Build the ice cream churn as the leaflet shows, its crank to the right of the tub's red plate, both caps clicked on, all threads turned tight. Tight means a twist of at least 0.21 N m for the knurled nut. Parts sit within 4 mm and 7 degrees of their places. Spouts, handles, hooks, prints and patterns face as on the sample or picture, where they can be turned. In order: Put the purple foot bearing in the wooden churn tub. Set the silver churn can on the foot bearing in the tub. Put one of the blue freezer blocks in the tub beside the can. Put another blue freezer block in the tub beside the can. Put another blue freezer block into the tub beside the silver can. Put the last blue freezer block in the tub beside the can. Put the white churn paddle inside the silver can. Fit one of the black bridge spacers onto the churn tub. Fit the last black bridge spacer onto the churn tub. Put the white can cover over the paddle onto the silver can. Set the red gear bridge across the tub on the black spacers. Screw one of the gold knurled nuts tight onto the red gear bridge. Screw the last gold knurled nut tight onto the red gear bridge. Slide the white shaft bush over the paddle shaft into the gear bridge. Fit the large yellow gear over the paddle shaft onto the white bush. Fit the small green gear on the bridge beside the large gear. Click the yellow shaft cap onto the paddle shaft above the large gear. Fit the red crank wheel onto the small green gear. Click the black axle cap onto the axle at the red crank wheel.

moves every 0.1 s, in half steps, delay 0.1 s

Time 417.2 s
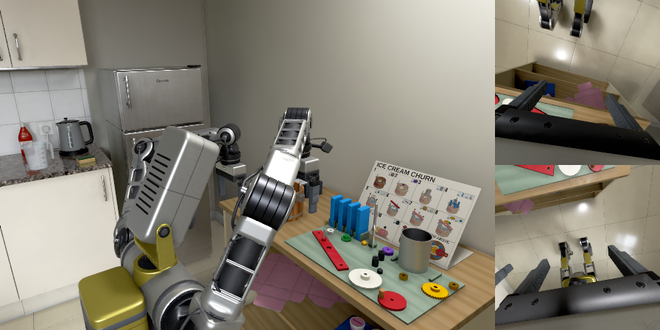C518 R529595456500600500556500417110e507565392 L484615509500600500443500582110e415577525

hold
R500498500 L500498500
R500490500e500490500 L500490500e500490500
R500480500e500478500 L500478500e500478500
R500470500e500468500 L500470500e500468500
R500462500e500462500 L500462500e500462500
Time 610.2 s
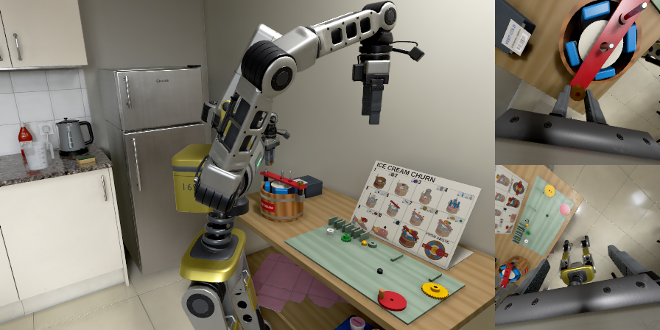C518 R570540450500600500482500402110e509509419 L521627643500600500444500417027e462558606

L485516511500494502500
L496508504
L500502500
hold
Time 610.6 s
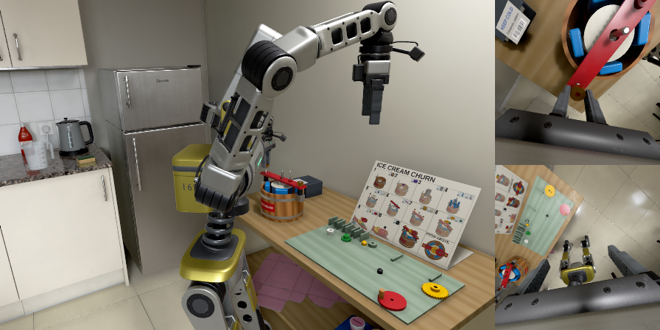C518 R570540450500600500482500402110e509509419 L518630646499600500448499415027e461559606

hold
L500502500
L498506502
L498510502
L498514502
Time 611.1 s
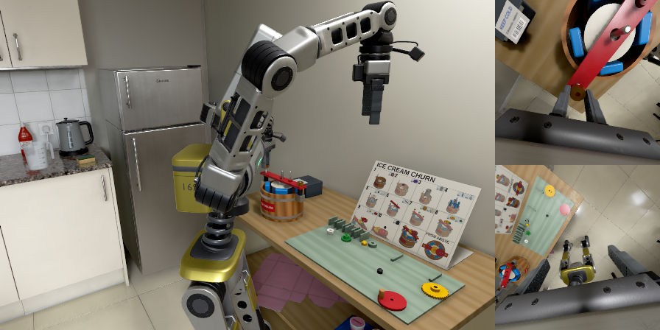C518 R570540450500600500482500402110e509509419 L518631646500600500448499415027e461559606

L498514500
L498514500
L500514500
L500514500
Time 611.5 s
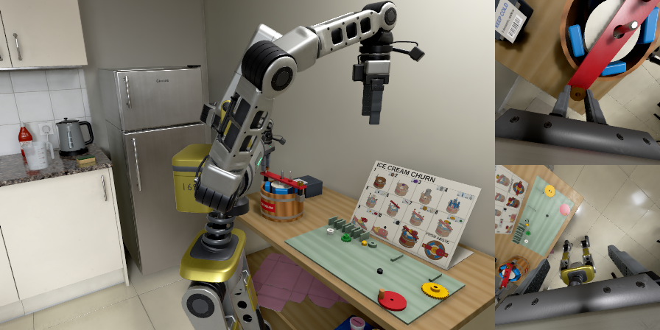C518 R570540450500600500482500402110e509509419 L518634646499600500447499415027e461560606

L500510500
L500506500
hold
hold
L500502500500520500500e496510500
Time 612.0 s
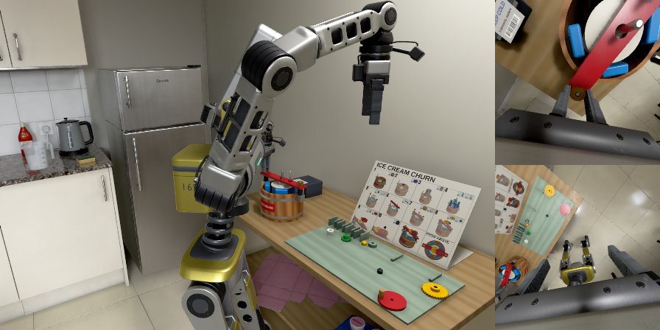C518 R570540450500600500482500402110e509509419 L518636646500600500447499415027e461560607

L500502502500544500500
L500502502500570500500
L500502502500588500500
L500502500500596500500e494516499
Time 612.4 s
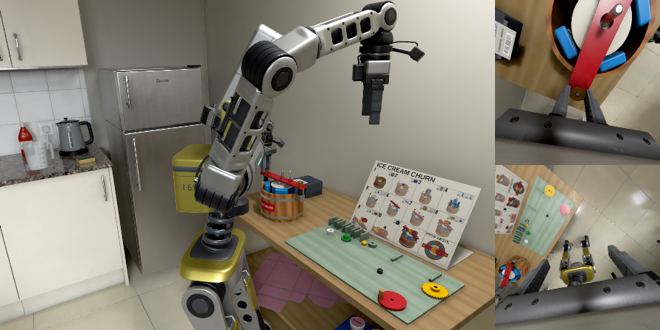C518 R570540450500600500482500402110e509509419 L518636646499600500418500443027e461562607

L500502500500598500500
L500502500500598500500
L500502500500598500500
L498502500498598500500e496512500
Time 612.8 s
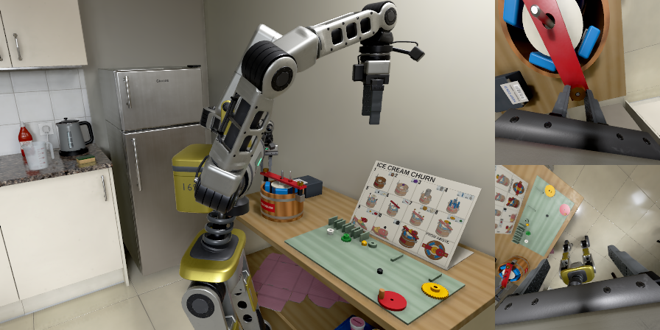C518 R570540450500600500482500402110e509509419 L518636646500600500400500504027e460564607

L498502500498594500500
L498502500500576500500
L498502500500554500500
L498502500500530502500
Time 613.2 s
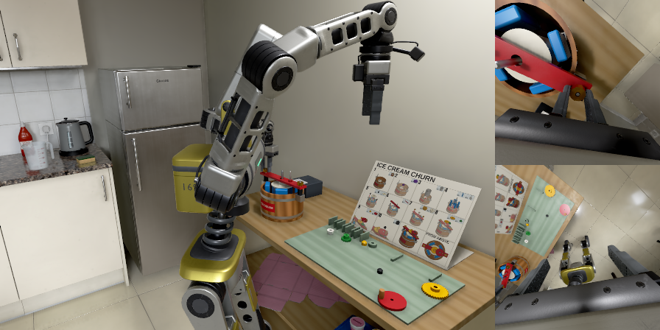C518 R570540450500600500482500402110e509509419 L519636646500600500425500566027e460565607

hold
hold
L496502500500498500512
Le498508500
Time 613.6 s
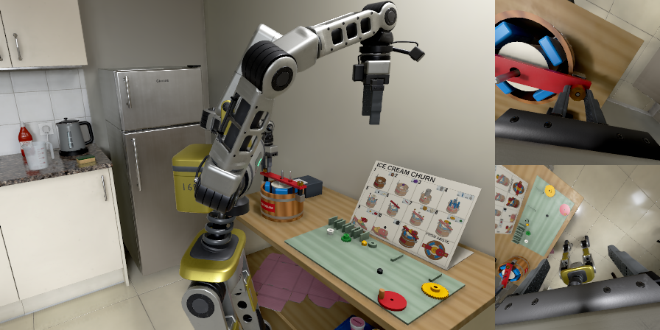C518 R570540450500600500482500402110e509509419 L519636646500600500434500575027e460565607

hold
hold
L500500500500496500500
L500500500500478500500
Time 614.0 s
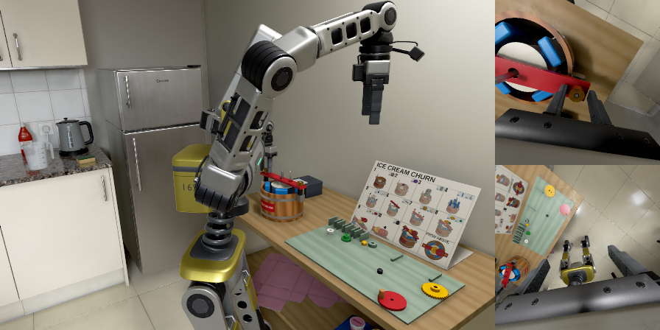C518 R570540450500600500482500402110e509509419 L518636646500600500434500575039e460566607

L500500500500456500500
L502500500500430500500
L502500500500408500500e502494500
L500500500500398500500
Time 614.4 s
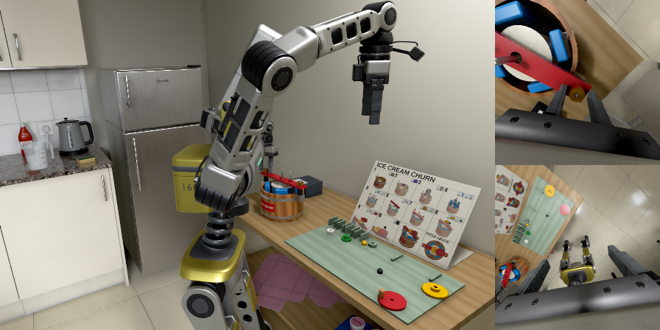C518 R570540450500600500482500402110e509509419 L518637646500600500409500541039e460565607

L500498500500398500500e502494500
L500498500500398500500
L500500500500398500500e502492500
L500502500500398500500
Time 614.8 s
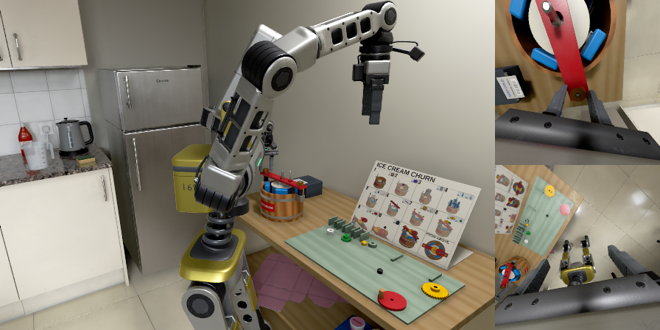C518 R570540450500600500482500402110e509509420 L518636646500600500403500474039e461563607

L500500500500396500500e504492500
L500500500500396502500
L500500500502398502500e504490500
L500500500502398500500
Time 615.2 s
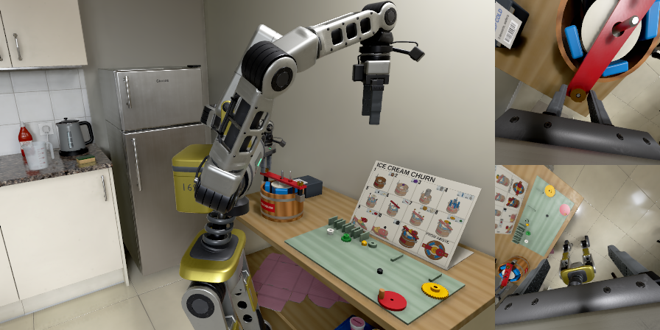C518 R570540450500600500482500402110e509509420 L518636646499600499450499413039e462561607

L500500498500398498500
L500500498500398500500e502488498
L500500500500398500500
L500500500500398500500
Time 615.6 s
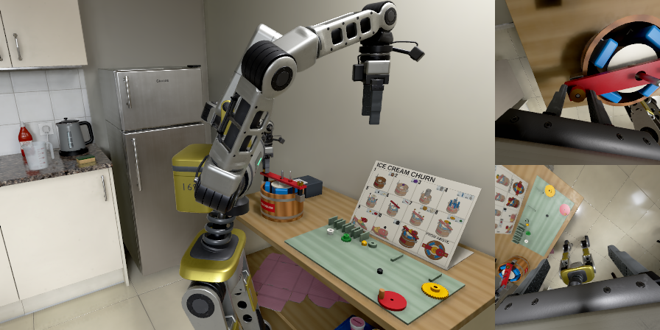C518 R570540450500600500482500402110e509509419 L518636646500600500526500403039e462558607

L500500500500398500500e506484499
L502500500502398500500
L500500500500396500500e508488501
L500500500500398500500
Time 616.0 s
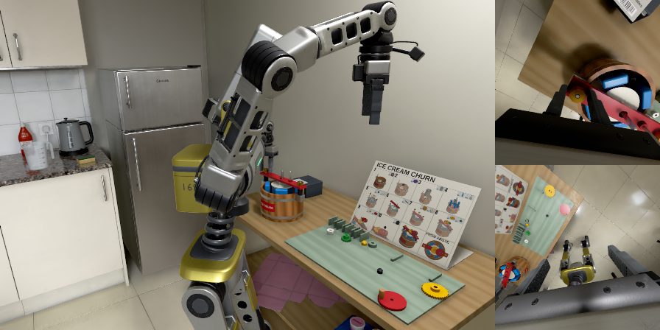C518 R570540450500600500482500402110e509509419 L518636646500600500586500450039e464555607

L500500500500398500500
L500498498500398500500e510482499
L500498498500398500500
L500500500500398500500e512482499
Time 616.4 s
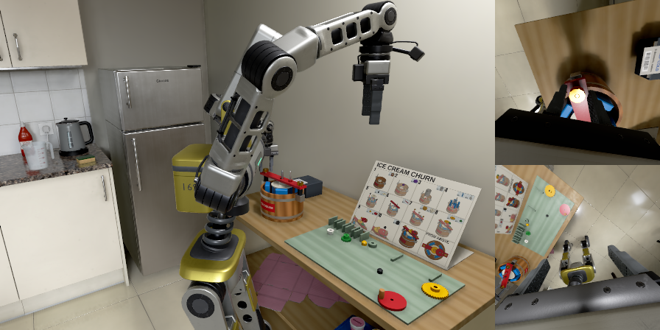C518 R570540450500600500482500402110e509509419 L518636645500600500597500526039e466551606

L500500500500400502500
L500500500500418502500
L500500500500442500500e506492499
L500500500500470498500
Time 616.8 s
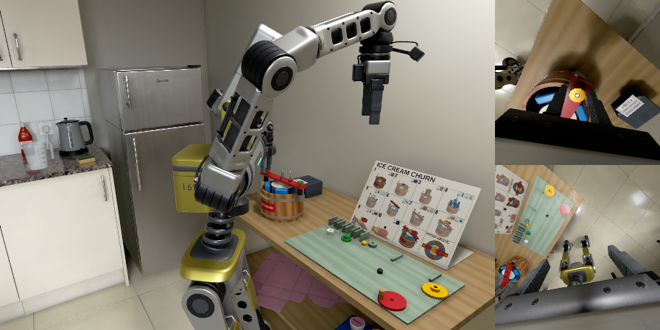C518 R570540450500600500482500402110e509509419 L518636645499600500556501583039e470546606

hold
L500500500
L500500500500500502494
hold
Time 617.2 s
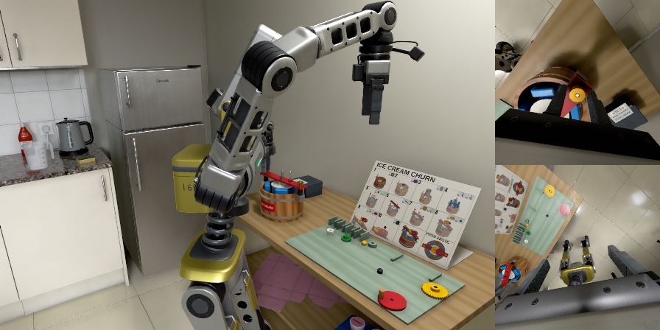C518 R570540450500600500482500402110e509509420 L518636645500600500544500590039e469546606

L500500500500500500494
hold
L500500500500500500494
hold
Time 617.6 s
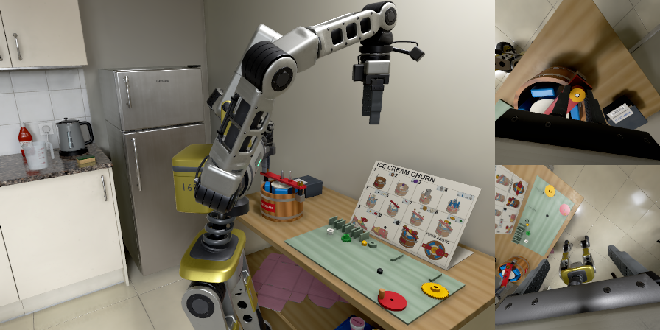C518 R570540450500600500482500402110e509509420 L518636645499600500544501590027e470546606

L500500502500504500500
L500500502500522500500
L500500502500546500494
L500500500500572500500
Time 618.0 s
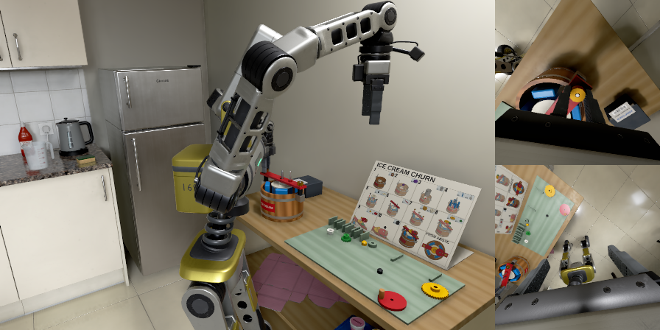C518 R570540450500600500482500402110e509509420 L518636645499600500550501587025e469546606

L500500500500592500500e484522503
L500500502500602500500
L500500502500602500500
L500500502500602500500e488522501
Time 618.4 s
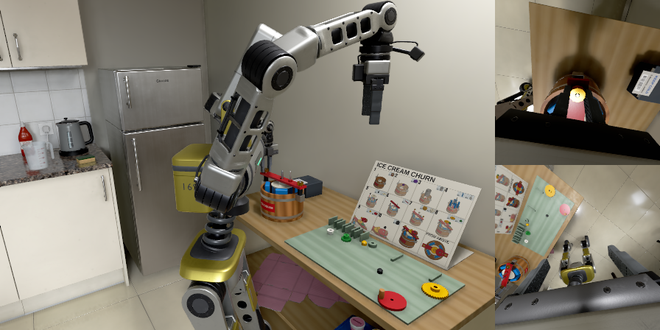C518 R570540450500600500482500402110e509509419 L518636645499600500592501538025e466550606

L502500502500602500500
L502500502500602500500
L502500502498604500500e492518501
L500500502498604500500
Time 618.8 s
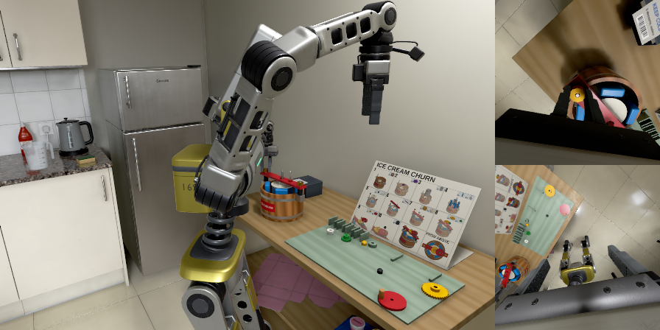C518 R570540450500600500482500402110e509509419 L518636645499600500593501462025e464554607

L502500502500602500500
L502500500500602498500e492520501
L502500500498604498500
L502500500498604500500
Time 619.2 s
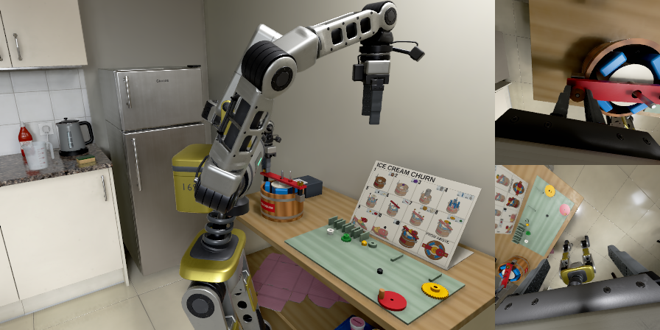C518 R570540450500600500482500402110e509509419 L518636645499600500538500408025e462558607

L502500500500602500500e494514499
L502500500500602500500
L502500500498602500500
L502500500498604500500e498514502
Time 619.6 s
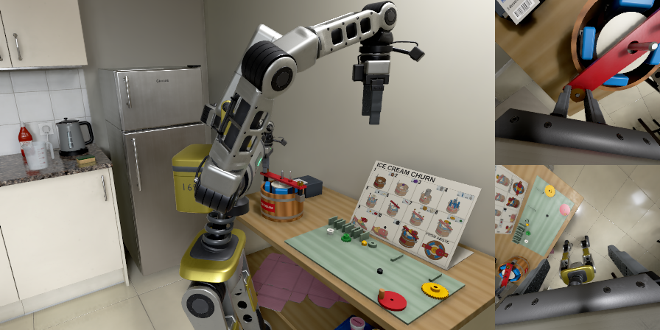C518 R570540450500600500482500402110e509509419 L518636645499600500462500408025e461561607

L502500500498604500500
L502500500498602500500
L500500500498602500500e496510500
L500500500500602500500
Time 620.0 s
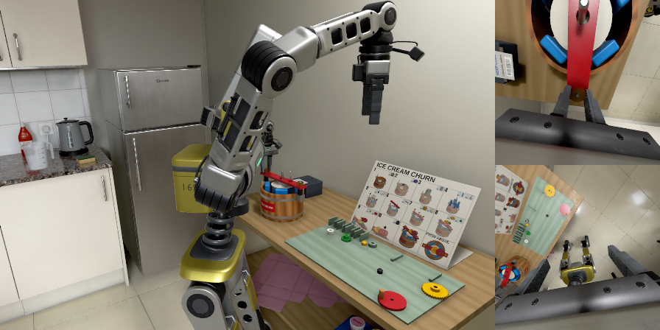C518 R570540450500600500482500402110e509509419 L518636645499600500408499462025e461563607

L500500500500602500500e496512500
L502500500498604500500
L502500500498600500500
L500500500500580500500e498508500
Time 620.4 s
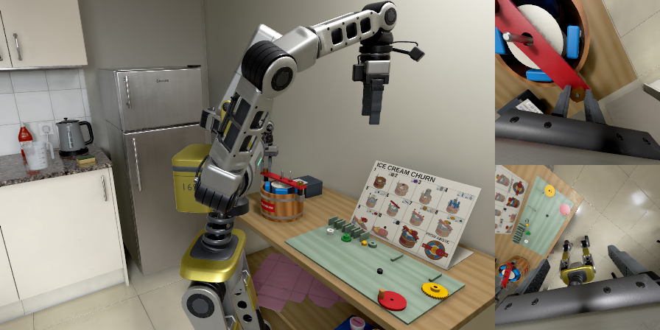C518 R570540450500600500482500402110e509509419 L518636645500600500408500539025e460565607

L500500500500558500500
L500500500500532500500
hold
hold
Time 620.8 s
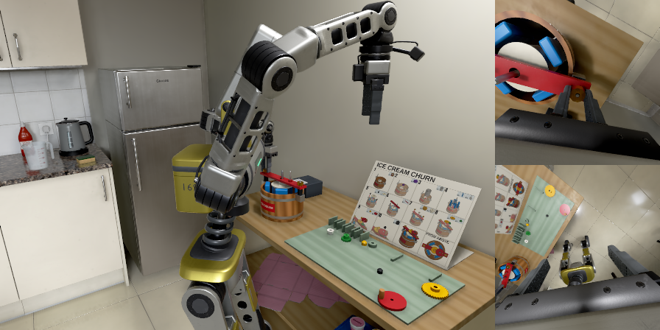C518 R570540450500600500482500402110e509509419 L518636645499600500434500575025e460566607

L500500500500500500514
hold
hold
hold
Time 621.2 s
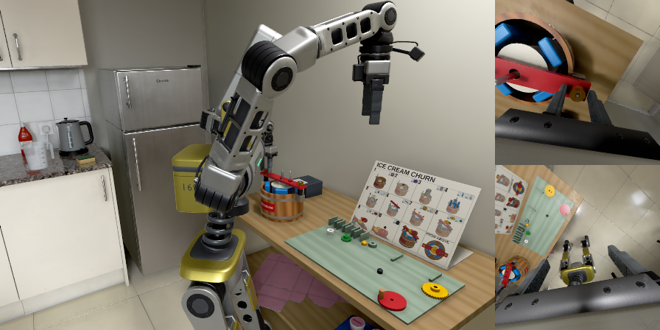C518 R570540450500600500482500402110e509509419 L518636645500600500435500576039e460566607

L500500500500496500500
L500500500500478500500
L500500500500456500500
L500500500500428500500e500498500
L500500500500408500500
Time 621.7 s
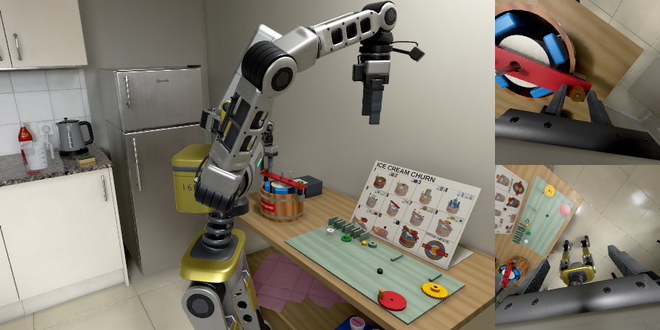C518 R570540450500600500482500402110e509509420 L518636645500600500423500563039e460566607

L500502500500400500500
L500500500500398500500e502494500
L500500500500398500500
L500500500500396500500
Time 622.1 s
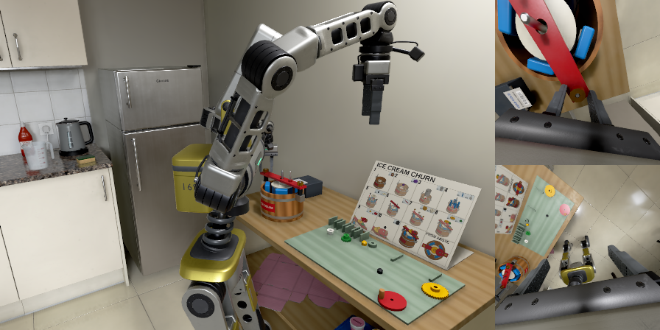C518 R570540450500600500482500402110e509509419 L518637645499600500400499495039e460564607

L500500500500396500500e502492500
L502500500502398500500
L500500500502398500500
L500500500500398500500e504492500
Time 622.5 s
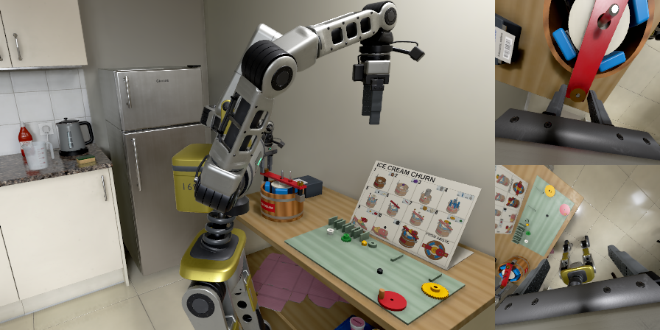C518 R570540450500600500482500402110e509508419 L518637646499600500434500425039e461562607

L500500500500398500500
L500500500500398500500
L500500500500398500500e504492500
L500500500502398500500
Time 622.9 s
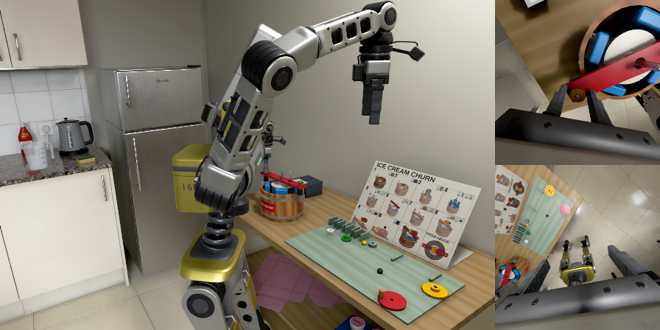C518 R570540450500600500482500402110e509509419 L518637645499600500506500400039e462559607

L500500500502398500500
L500498500500398500500e504486498
L502500500500396500500
L500500500500396500500
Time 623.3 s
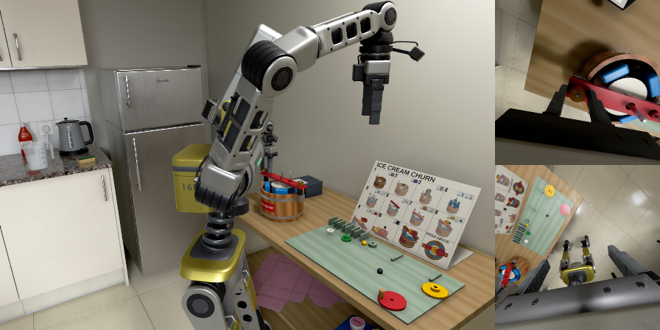C518 R570540450500600500482500402110e509509419 L518636645500600500581500441039e464555607

L500500500500398500500e510486501
L500500500500398500500
L500500500500398500500
L500500500502402500500e510484499
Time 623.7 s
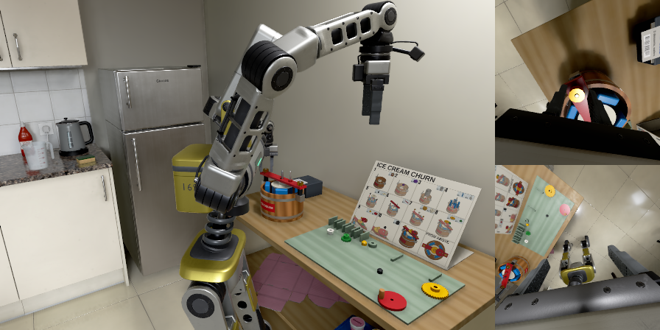C518 R570540450500600500482500402110e509509419 L519636645500600500600500506039e465553607

L500500500500420500500
L500500500500442500500
L500500500500468500500
hold
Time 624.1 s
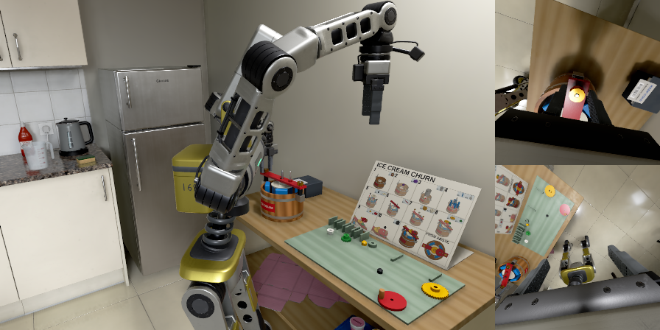C518 R570540450500600500482500402110e509509420 L518636646500600500578500562039e467549606

hold
L498500500500502500494
hold
L500500500500500500494
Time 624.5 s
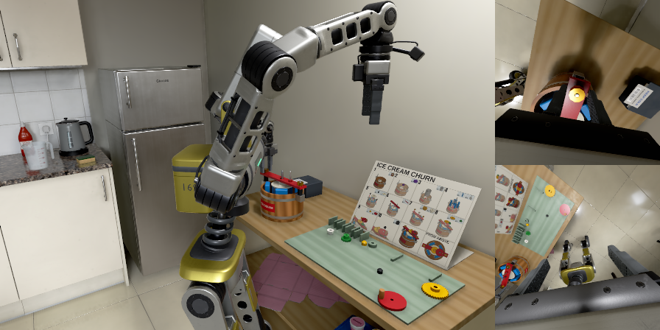C518 R570540450500600500482500402110e509509420 L518636645500600500576500565035e467549606

hold
L500500500500500500494
L500500500
L502500500500500500494
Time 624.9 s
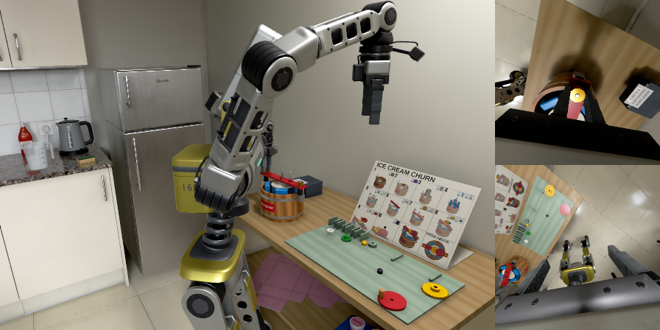C518 R570540450500600500482500402110e509509420 L518636645500600500576500565025e467549606

hold
L502500500500504500500
L502500500500522500500
L502500500500546500500e492514501
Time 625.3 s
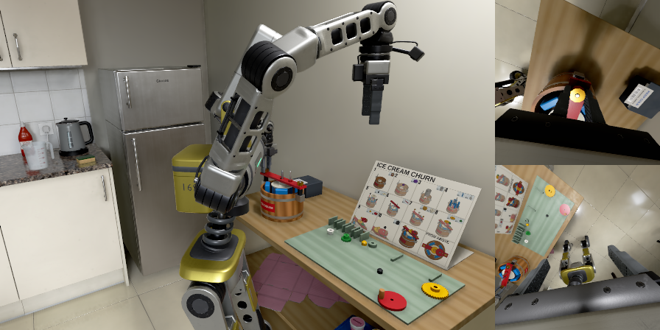C518 R570540450500600500482500402110e509509420 L518636645500600500576500565025e468549606

L500500500500572500500
L500500500500594500500
L502500500500602500500e490520503
L502500500500602500500
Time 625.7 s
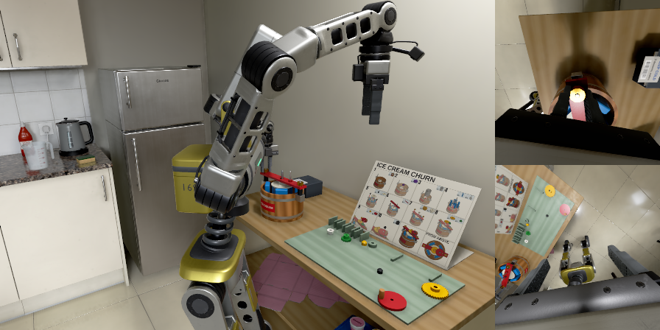C518 R570540450500600500482500402110e509509420 L518636645500600500598500518025e466552606

L502500500500604500500
L500500500500604500500e492520501
L500500500500604500500
L500500500500604500500
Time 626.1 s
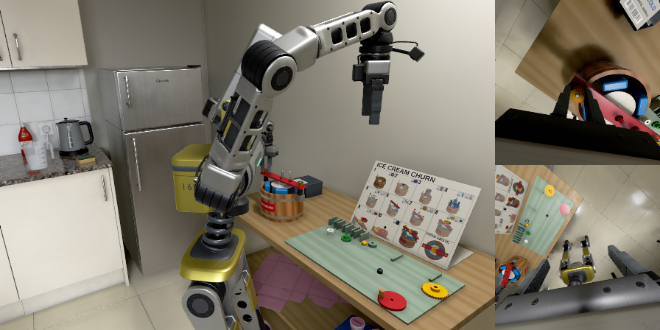C518 R570540450500600500482500402110e509509419 L518637645500600500582500443025e463556607

L500500500500602500500e494518501
L502500500498602500500
L500500500498604500500
L500500500500604500500e498514502
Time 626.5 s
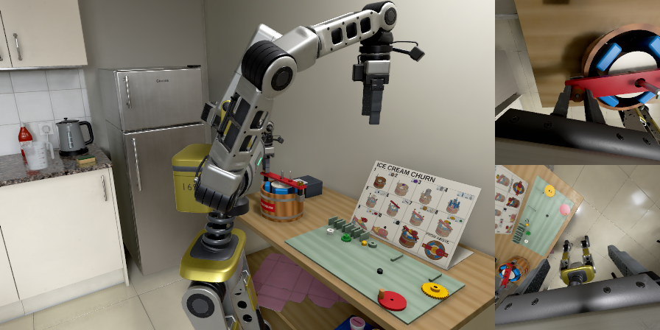C518 R570540450500600500482500402110e509509419 L518637645500600500518500402025e462559607

L500500500500604500500
L500500500500604500500e498514502
L500500500498602500500
L500500500498602500500
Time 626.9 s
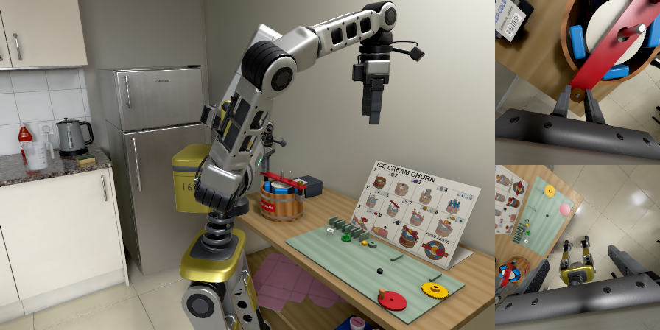C518 R570540450500600500482500402110e509509419 L518637645500600500442500419025e461562607

L500500500500604500500e500512502
L500500502500604500500
L502500502500604500500e500512502
L502500502500604500500
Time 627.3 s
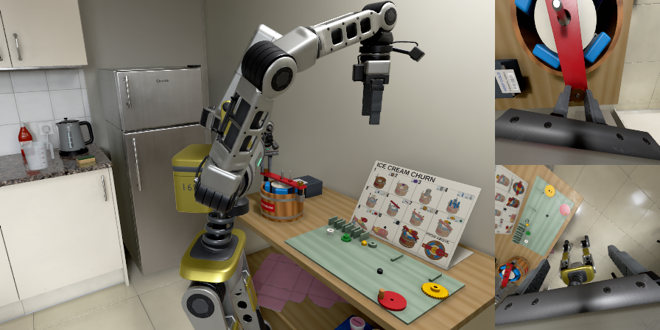C518 R570540450500600500482500402110e509509419 L518637645500600500401500484025e460564607

L502500502500602500500e500512502
L500500500500600500500
L500500500500582500500
L502500500500558500500
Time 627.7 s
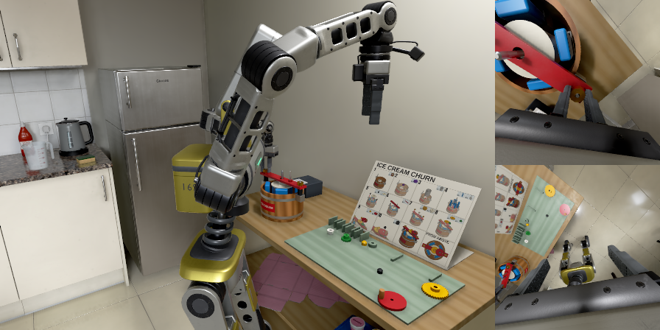C518 R570540450500600500482500402110e509509419 L518637645500600500418500558025e460566607

L502500502500530500500
L502500502500510500500
hold
hold
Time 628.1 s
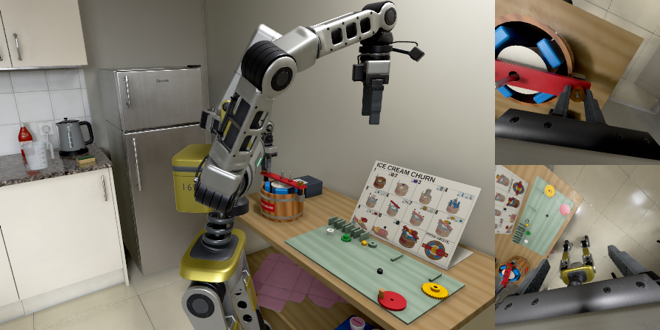C518 R570540450500600500482500402110e509509419 L518637645500600500437500578025e460566607

L502500500500500500514
hold
hold
hold
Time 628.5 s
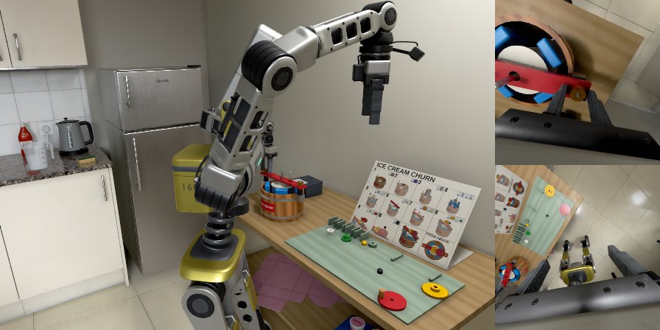C518 R570540450500600500482500402110e509509419 L519637645500600500438500578039e460566607

L498500500500486500500e498508500
L498500500500466500500
L500500500500442500500
L500500500500418500500
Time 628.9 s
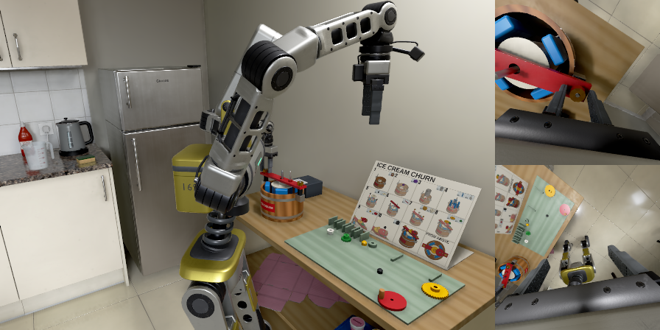C518 R570540450500600500482500402110e509509419 L518637645500600500420500560039e460566607

L500500500500402500500e502492500
L500500500500398500500
L500500500500398500500e502496500
L500500500500398500500
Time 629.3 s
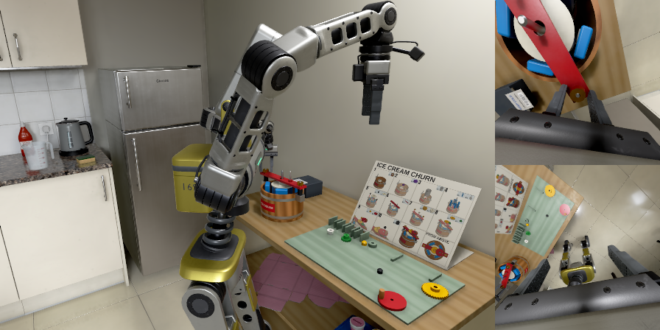C518 R570540450500600500482500402110e509509419 L518637645500600500400500498039e460564607

L500500500500398500500
L500500500500396500500e502492500
L500500500500396500500
L500500500500398500500
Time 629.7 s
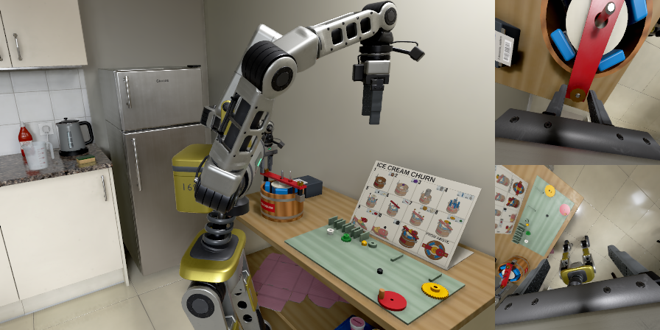C518 R570540450500600500482500402110e509509420 L518637645500600500431500428039e461563607

L500500500500398500500e504492500
L500500500502398500500
L500500500502398500500
L500500500500398500500e504490500
